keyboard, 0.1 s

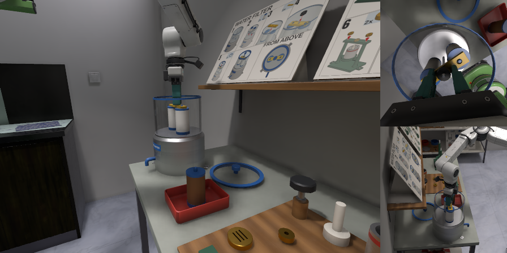R -51 59 719, 0 100 0, -1 0 -100, 37. Camera 321, -1 22 98, 100 3 0

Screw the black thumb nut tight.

> q11
